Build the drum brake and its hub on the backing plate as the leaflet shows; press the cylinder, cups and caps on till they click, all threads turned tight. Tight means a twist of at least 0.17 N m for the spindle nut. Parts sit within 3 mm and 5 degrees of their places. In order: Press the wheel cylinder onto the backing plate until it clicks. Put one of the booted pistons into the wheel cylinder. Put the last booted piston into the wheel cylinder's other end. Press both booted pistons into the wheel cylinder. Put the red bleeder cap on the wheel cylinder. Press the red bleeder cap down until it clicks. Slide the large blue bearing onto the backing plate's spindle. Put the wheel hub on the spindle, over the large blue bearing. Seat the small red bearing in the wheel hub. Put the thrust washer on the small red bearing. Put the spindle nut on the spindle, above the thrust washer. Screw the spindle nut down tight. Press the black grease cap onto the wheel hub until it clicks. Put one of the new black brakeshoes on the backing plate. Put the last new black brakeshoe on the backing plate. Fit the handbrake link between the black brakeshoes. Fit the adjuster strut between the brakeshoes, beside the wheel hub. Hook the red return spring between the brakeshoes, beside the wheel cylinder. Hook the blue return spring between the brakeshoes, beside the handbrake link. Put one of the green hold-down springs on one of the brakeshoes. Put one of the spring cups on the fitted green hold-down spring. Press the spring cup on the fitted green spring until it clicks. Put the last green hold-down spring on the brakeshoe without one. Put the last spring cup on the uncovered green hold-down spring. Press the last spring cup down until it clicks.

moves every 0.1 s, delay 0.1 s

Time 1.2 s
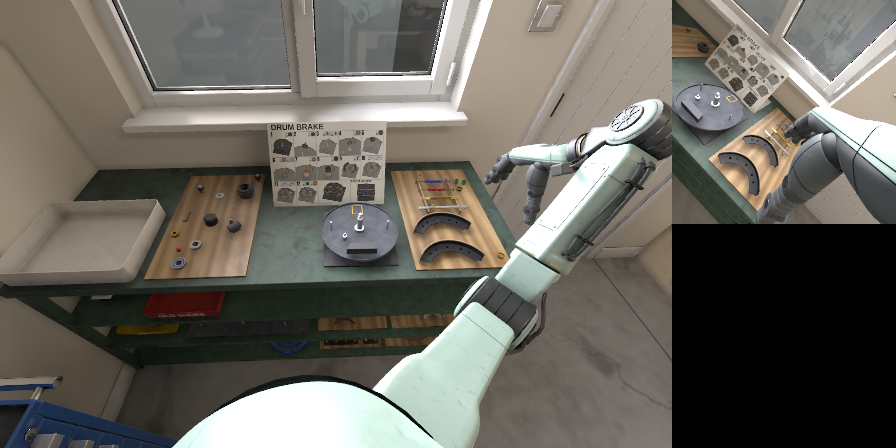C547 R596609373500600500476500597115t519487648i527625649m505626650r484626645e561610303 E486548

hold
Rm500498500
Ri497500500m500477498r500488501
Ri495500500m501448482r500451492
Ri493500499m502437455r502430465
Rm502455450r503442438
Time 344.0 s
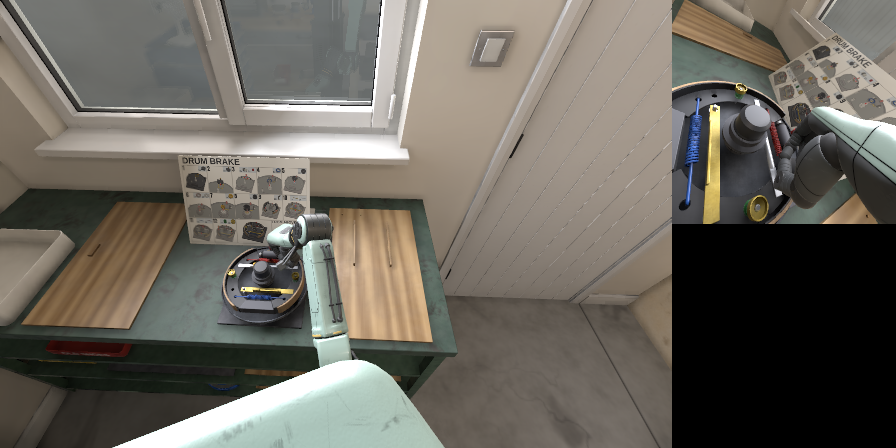C548 R459679377500600500428500570000t522547629i525563630m508552582r486549573e499653281 E570548

R501505500
R500505500
R499504500
hold
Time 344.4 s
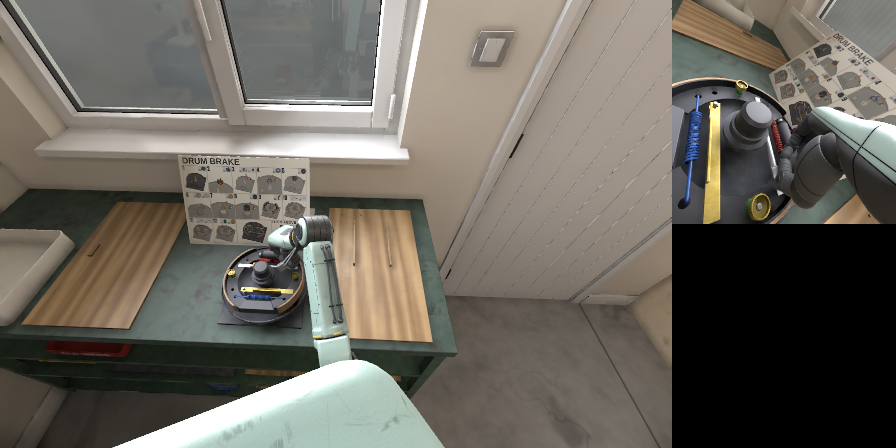C548 R459681378500600500428500570000t522547629i525562630m508552582r486549573e499653281 E570548

R499501500
R498501500
R498501500
Ri500499500
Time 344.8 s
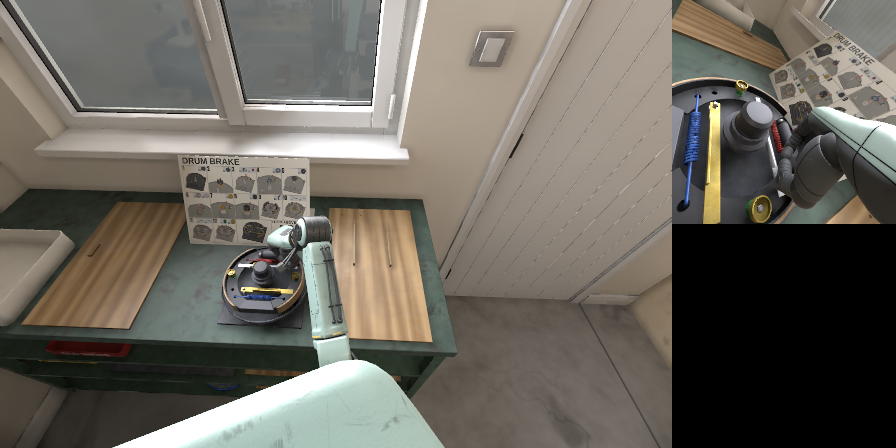C548 R458681378500600500428500570000t522547629i525562630m508552582r486549573e499653281 E570548

R499500500
R499496500
R500493500
R501494500
hold
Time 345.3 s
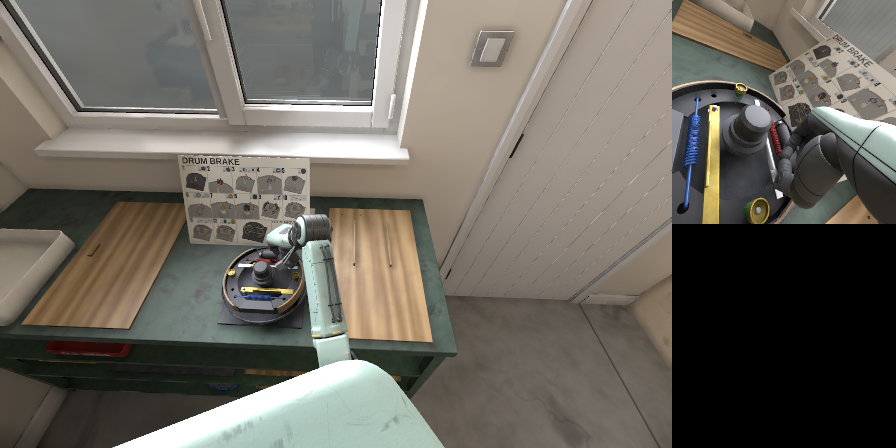C548 R458680378500600500428500570000t522547629i525562630m508552582r486549573e499653281 E570548

hold
hold
R500489500i500500499
R500478499t500494503i499507503m500500502r500500501
R497469495t497481508i496522508m500499504r500499504
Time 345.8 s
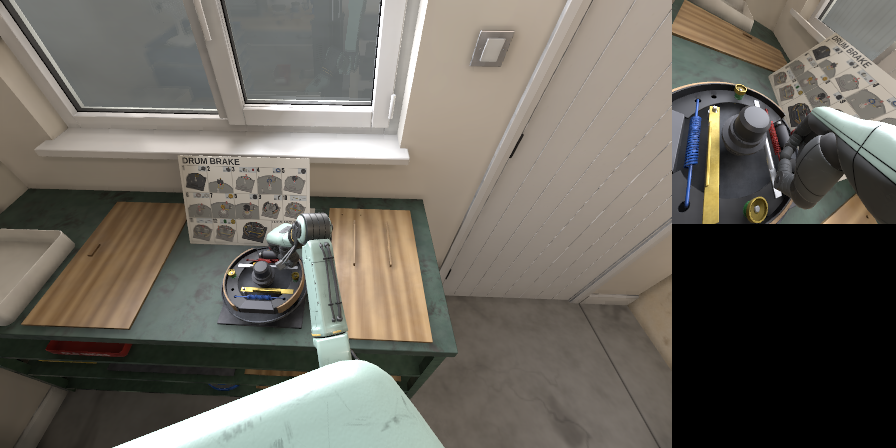C548 R458678377500600500428500570000t522547629i525563630m508552582r486549573e499653282 E570548

R494466490t497472509i495531509m500500506r500499506
R491464484t498476507i496526506m500501505
R488462478i498513502m500501503r500500503
R486462475
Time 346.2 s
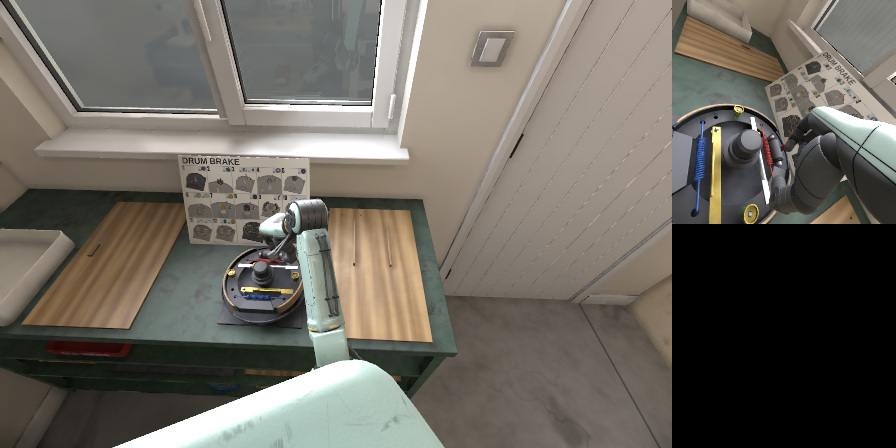C548 R456663373500600500429499570032t519521638i520593640m508552588r486548579e497651284 E570548

R486462476t500499500
R486464477
R488467478i500499500
R490473482
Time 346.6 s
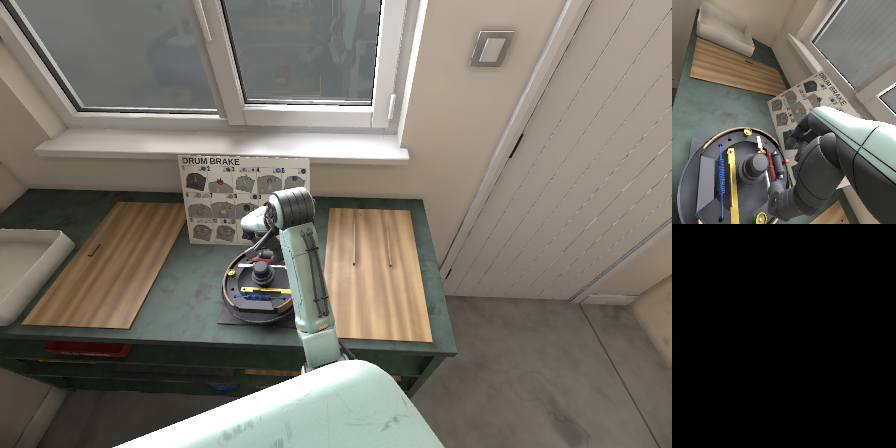C548 R450647363500600501429499570039t519516639i520596640m508553589r486548580e493650286 E570548

R493481488
R496490494
hold
R500500500
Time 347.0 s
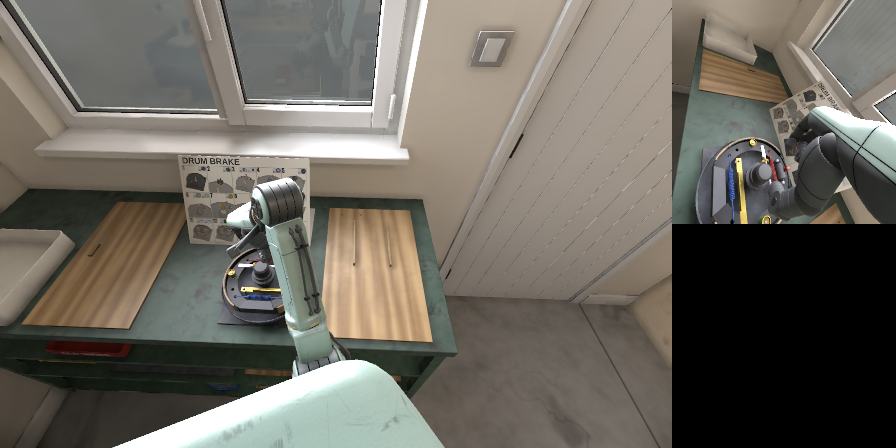C548 R447638357500600500429500570038t519516639i520596640m508553589r486548580e490647289 E570548

hold
R500501500499499500500t501502497i501499497
R498507504498494501500t502505491i502495491
R495515509496489502500t503508491i502493491
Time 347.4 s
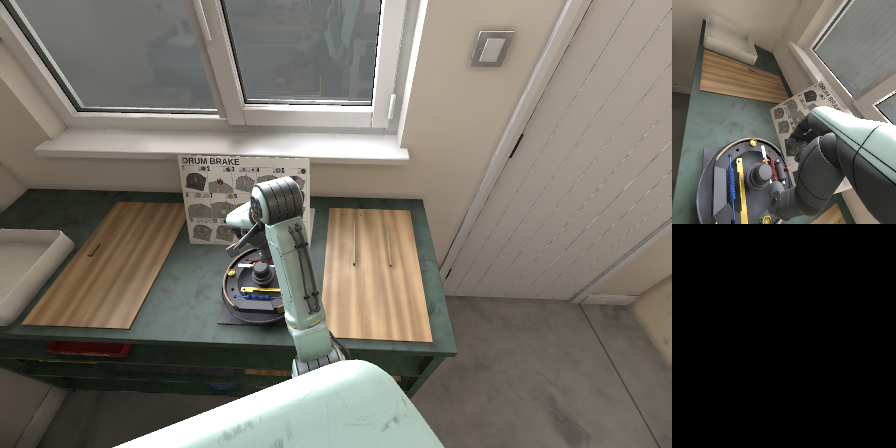C548 R447638357500600499428500569037t519517638i520595640m508553589r486548580e490647289 E570548

R492522514493483503500t502509493i502491494
R490526517492479504500t501510497i501491498
R490526517492480504500i501490500
R491524515493482503500t500505500i501490500
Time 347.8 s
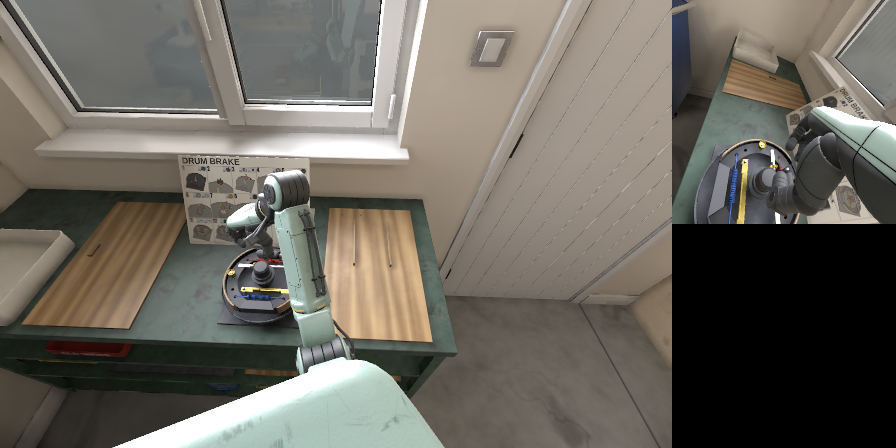C548 R443647362498599490413503550021t522528629i523584630m508553589r486548580e492644294 E570548

R491522514493482501500t500504500i501495500
R491521513494484501500t500507500i501495500
R492519512495486501500t500508500i500496500
R494517511495488500500t500500499i500495498m500500499r500500499
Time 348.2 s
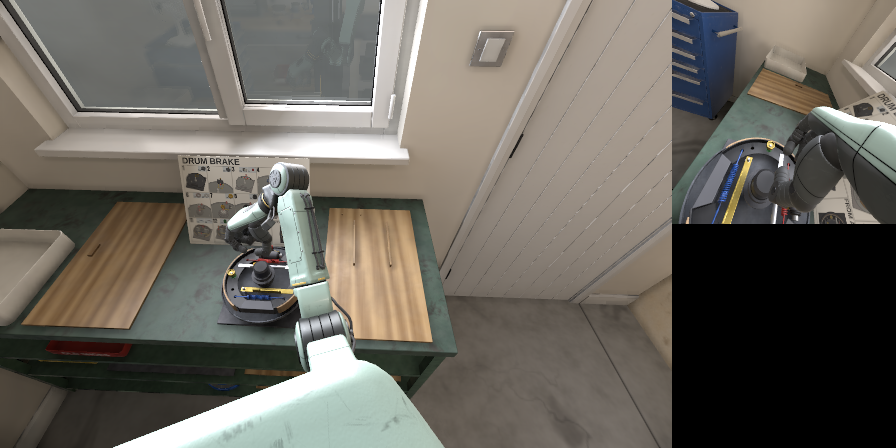C548 R439657368500597478403505524010t522535629i524575631m508553589r486548580e490637303 E570548

R494515510496488500500t500496500i500499500m500500501r500500499
R494515509496489500500t500499500i500499500m500500501r501500500
R494519507496490500500t500503501i500500501r500500501
R495524506497492500500t500504500
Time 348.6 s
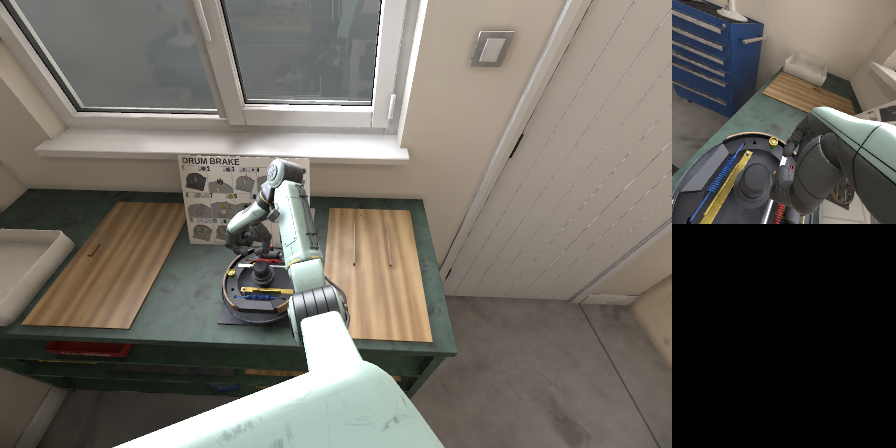C548 R437665372504595470400506505007t522536628i524572630m508552590r487548579e487627312 E570548

R497525505499494500500t500503499i500497499m500500499r499500500
R499522502t501509495i502490495m500500497r500500497
R500517500t500501500i500501500m499500500r500500499
R500509499t500499502m500500501r500500501
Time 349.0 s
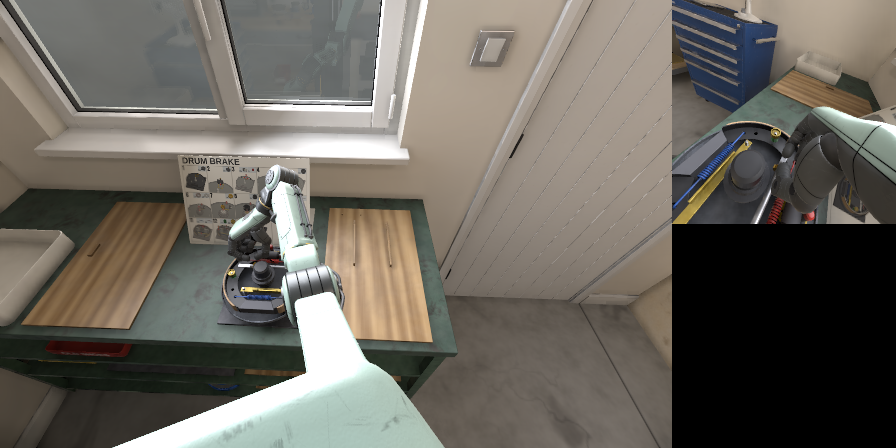C548 R436675374507594467400506496000t522542627i525568629m508552589r486548579e485619316 E570548

hold
R500500500500500500500t500499501r500500501
hold
hold
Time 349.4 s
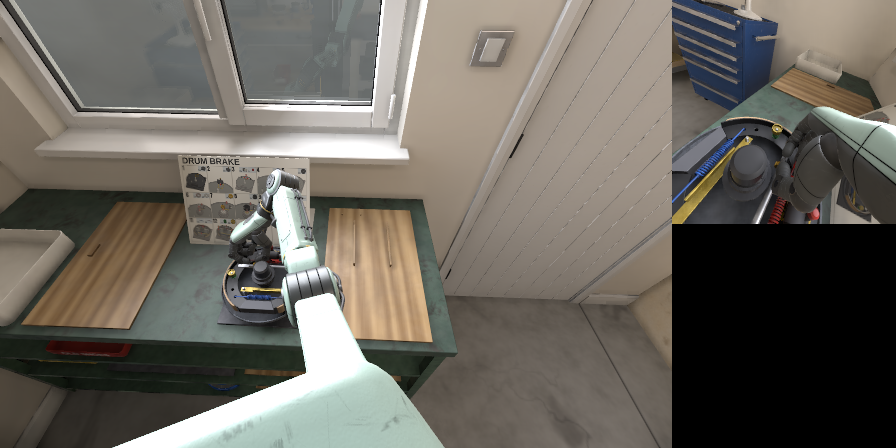C548 R436677374507594468400506496002t522541629i524572630m508552589r486548580e485620316 E570548

R500503500
R499506500
R499506500
R500506500
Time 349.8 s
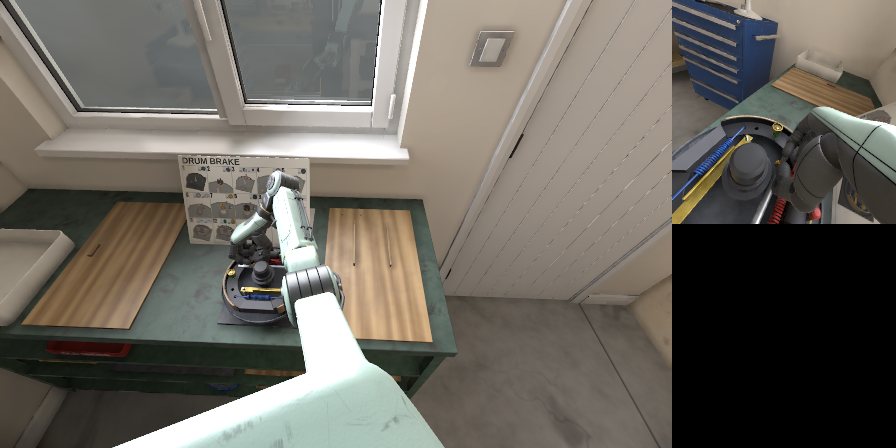C548 R435679374507594468400506496002t522541629i524572630m508552589r486548580e485619317 E570548

hold
hold
hold
R500500500
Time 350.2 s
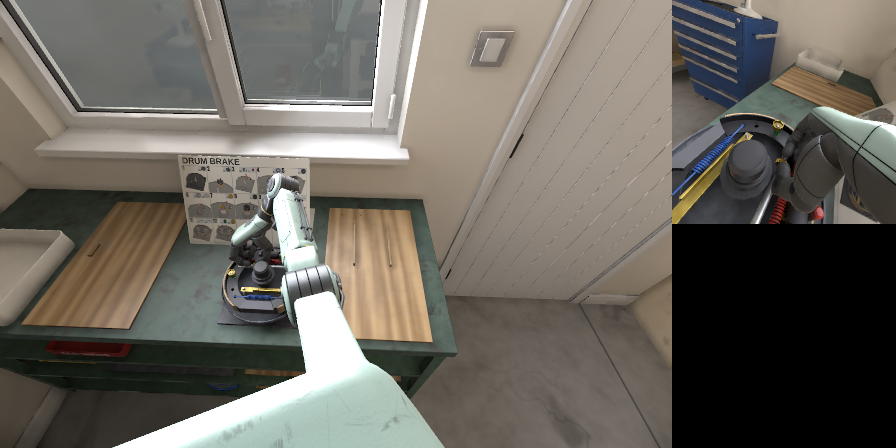C548 R435680374507594468400506496002t522541629i524572630m508552589r486548580e485619317 E570548

hold
Rt500502500i500499500
Rt500506500i500495500
hold
Rt500504500i501495500
Rt500498500i501495500
Rt500499500i500499500
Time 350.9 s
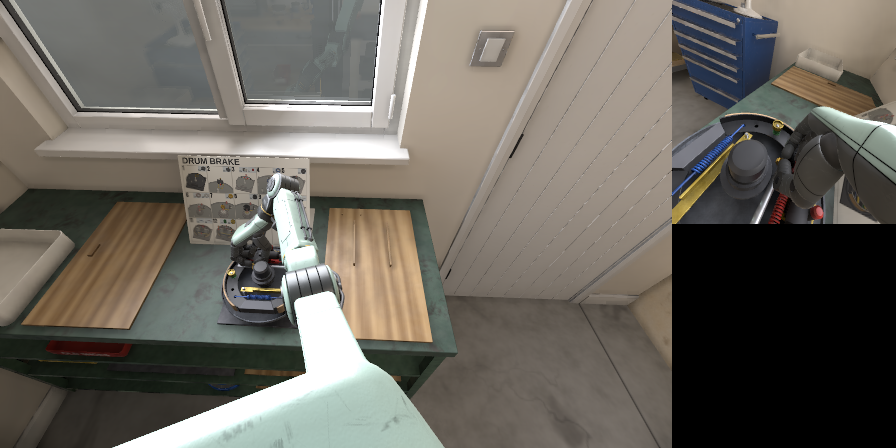C548 R435680374507594468400506496000t522546629i525567631m508552589r486548580e485619317 E570548

Rt500502499i500499499m500500499r500500499
Rt500504498m500499496r500500496
Ri500498498
Ri500497499m500500496r500500496
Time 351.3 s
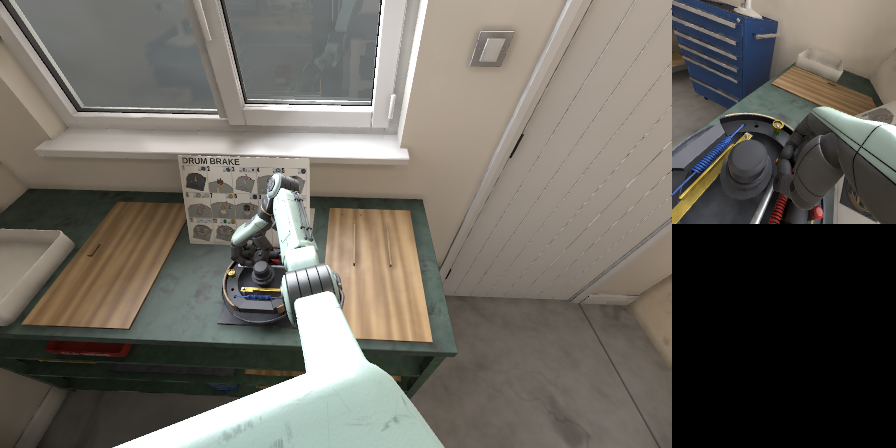C548 R435680374507594468400506496000t522546629i525566630m508552588r486548578e485619317 E570548

Rm500500496r500500497
Rm500500496r500500497
Ri500498499m500500497r500501497
R500500500t500502499m500501499
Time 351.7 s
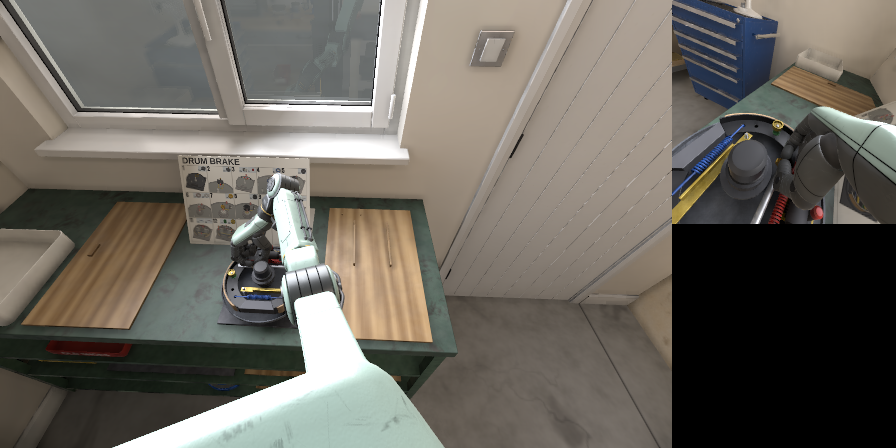C548 R435680374507594468400506496000t522545629i525566631m508552583r486549574e485619317 E570548

Rr500501500
R499500501
hold
hold
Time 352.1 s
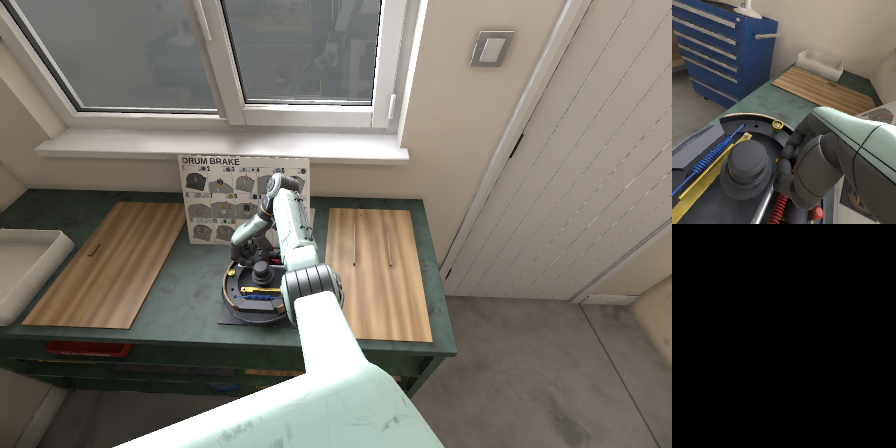C548 R435680375507594468400506496000t522545629i525566630m508553581r486550572e485619317 E570548

hold
Rt500501500i500499500
Rt501500500i500499500
Rt500499500i500501500
hold
Rt500498500i500502500
Rt500498500i500502500
Rt500497500i499504500m500500503r500499503
Rt500498500m500500505r500499505
Rm500500503r500499505
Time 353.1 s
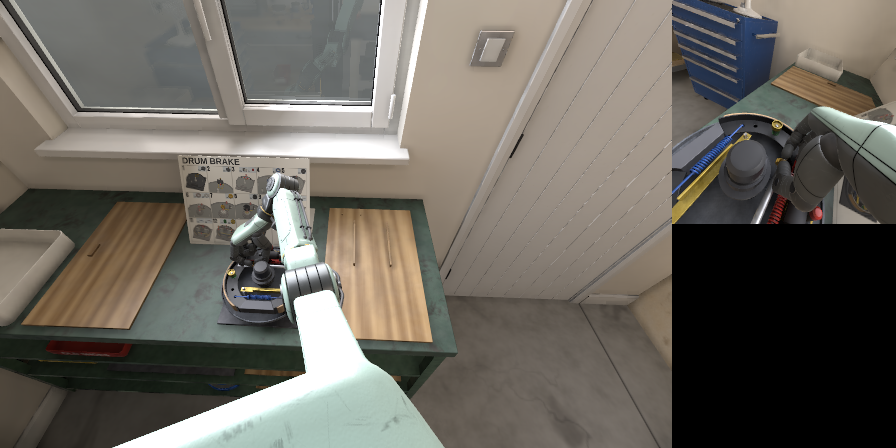C548 R435680375507594468400506496000t522543629i525569631m508553582r486549573e485618317 E570548

Ri500501500m500500503r500500504
Rm500500503r500500502
hold
Rm499500502
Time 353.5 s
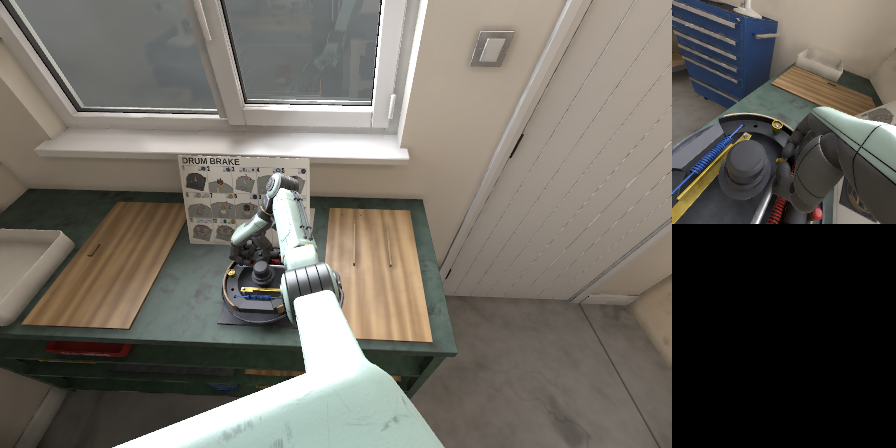C548 R435680375507594468400506496001t522541629i524571631m508553587r486549579e485618317 E570548

hold
Rm500500501
R500495500t500504500i500497500r500500501
R501487500t500505500i500495500
R504485500503501500500t500505500
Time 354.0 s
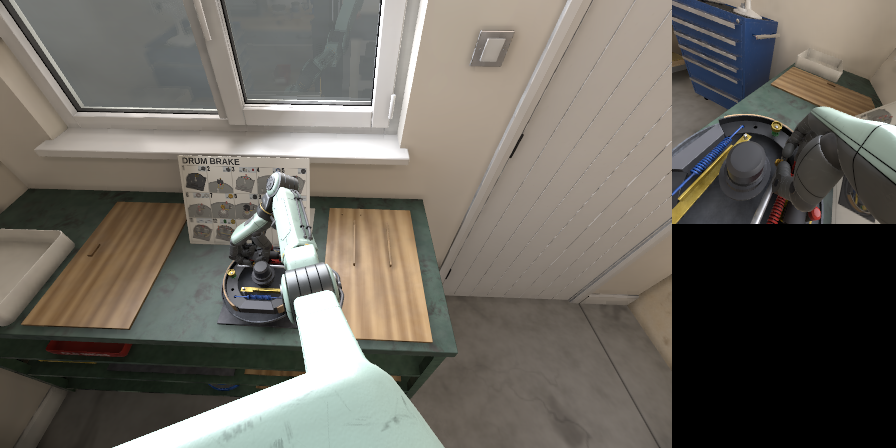C548 R435679375507594468400506496000t522543629i524570631m508552589r486549580e485618317 E570548

R509491501508502501500t500504500i501495500
R513498500510503502500t500503500i501495500
R516500500512504503500t500504500
R518500501514504503500t501504498i501496498m500500499r500500499
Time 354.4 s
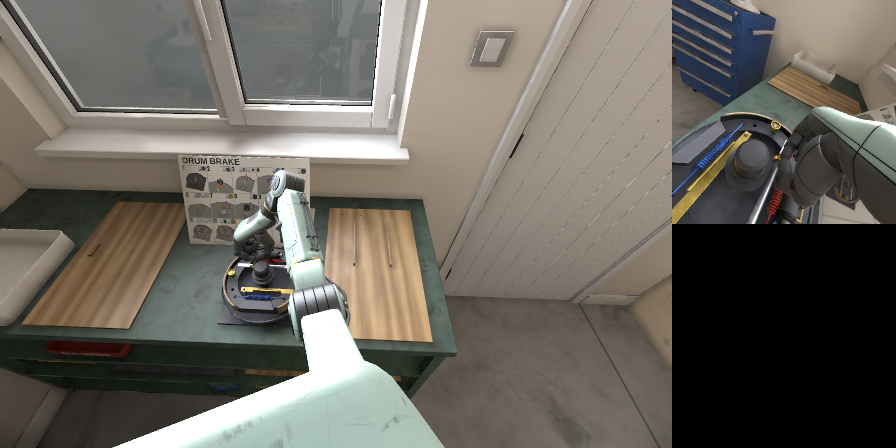C548 R439675376504598479400505500000t522548629i525564631m508553589r486549580e488627311 E570548

R519502501515504503500t500503498i500497498m500500496r500500496
R514508501512503502500
R508513500507501501500t500502499m500500496r500500496
R503510500m500500496r500500497
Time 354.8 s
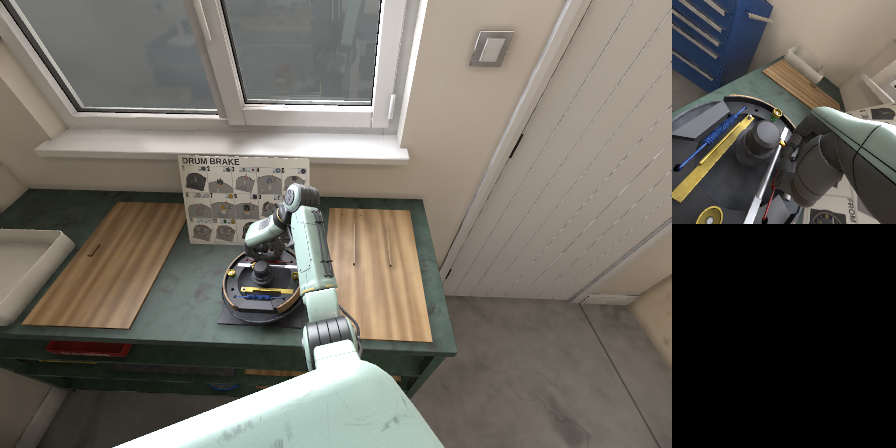C547 R446677377500600499400500506000t522549629i525564631m508553586r486549576e494640300 E570548

Rr500501497
hold
hold
Ri501498499
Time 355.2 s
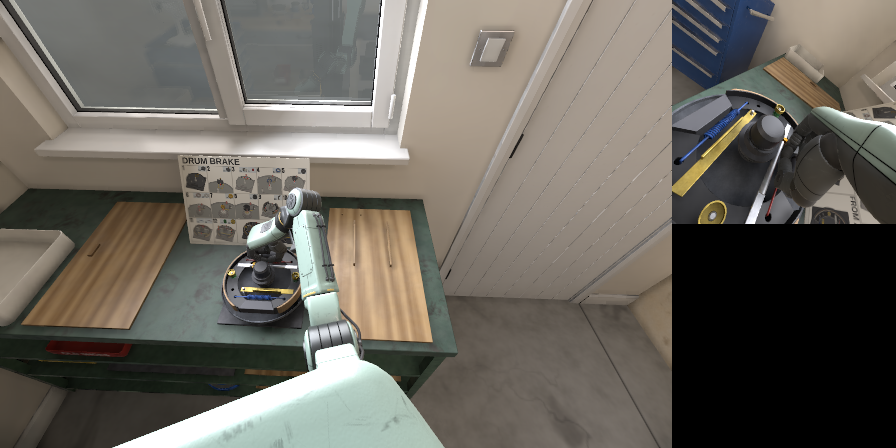C548 R446679377500600500400500505000t522549629i525564631m508553582r486550573e495641299 E570548

R500500500
R500501500t500501499
R500503500
R500504500500501500500
R500504500
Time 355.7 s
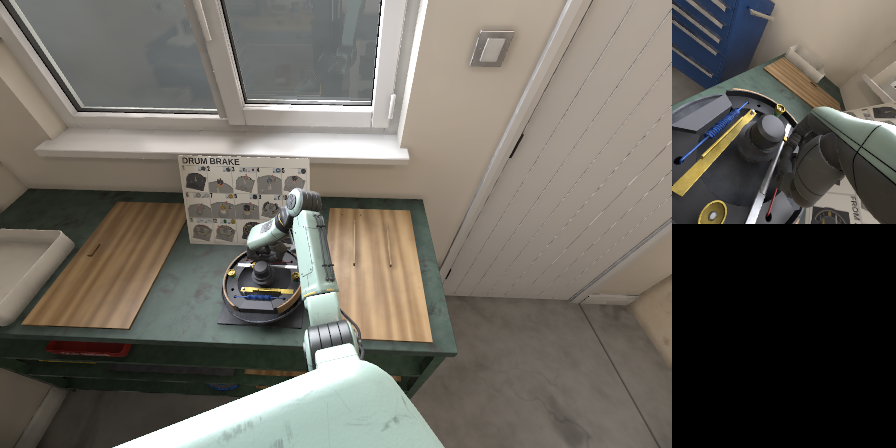C548 R446680377500600500400500505000t522548629i526564631m508553582r486550573e495641299 E570548

R500503500
hold
R500501501i500499499
R500501502
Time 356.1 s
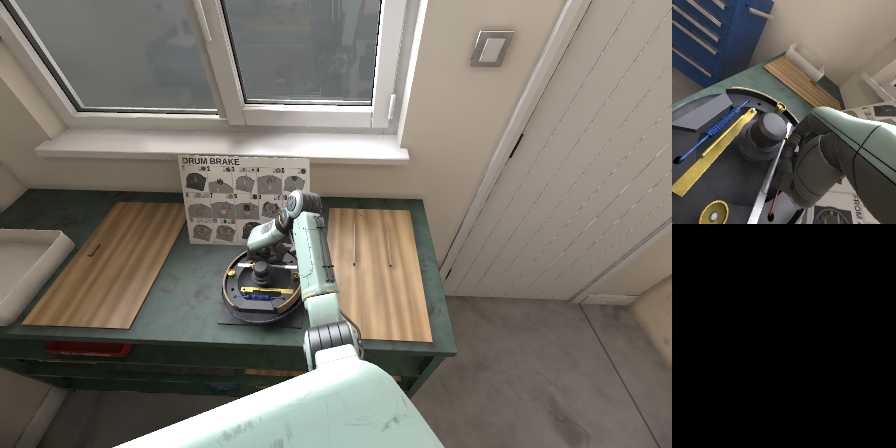C548 R446681377500600500400500506000t522548628i526563631m508553582r486550573e495641299 E570548

R500501502
Rt501504498i501496498
Rt500502499i500498499m500500497r500501497
Rt500501500m500500498r500500498
Ri500499500m500500499r500500499
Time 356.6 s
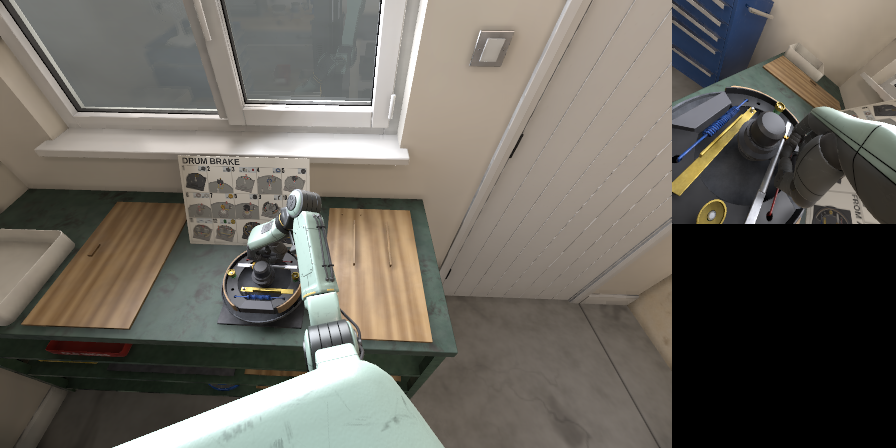C548 R446681378500600500400500506000t522549628i526563630m508553581r486550572e495641299 E570548

Rm500500501r500499502
Rm500500502
R501498500t500498501i500502500m500500502r500500502
R501492500t497486507i497514506m500500504r500500503
R500483500t496475509i496528509m500500507r500499506
